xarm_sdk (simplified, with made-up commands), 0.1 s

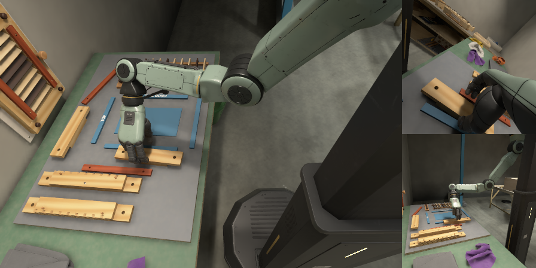R 154 530 74, -2 1 -100, -99 17 2, 57, tips 19 18 149, 31 94 150, 8 95 150, -14 48 80. Base. Camera -276 273 746, 58 8 -81, 1 -100 -10
arm.set_servo_cartesian([154.1, 530.2, 74.2, 178.8, 0.2, -99.8])
arm.set_gripper_position(423)
arm.move_thumb(19.0, 18.1, 148.6)
arm.move_index(31.1, 94.1, 149.9)
arm.move_middle(8.4, 94.9, 150.0)
arm.move_ring(-13.5, 48.1, 79.5)
base.move(0.0, 0.0, 0.0)

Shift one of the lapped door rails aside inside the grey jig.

arm.set_servo_cartesian([149.2, 530.8, 55.0, 178.9, 0.2, -99.8])
arm.set_gripper_position(424)
arm.move_thumb(19.1, 17.8, 148.6)
arm.move_index(31.1, 94.3, 149.9)
arm.move_middle(8.4, 94.3, 149.5)
arm.move_ring(-13.5, 48.1, 79.6)
base.move(0.2, 0.0, 0.0)
